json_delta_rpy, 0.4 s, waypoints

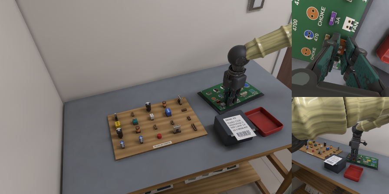R 602 -412 46, 0 -1 -100, -99 15 0, 13. Base. Camera 170 311 766, 65 -40 -65, -59 -80 -9

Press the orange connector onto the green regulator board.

{"arm": {"position": {"x": 0.1, "y": -0.5, "z": -3.4}, "rotation": {"roll": 0.0, "pitch": 0.0, "yaw": -3.7}, "grip": 0.06}, "base": {"forward": 0.1, "left": 0.0, "turn_left": 0.0}}
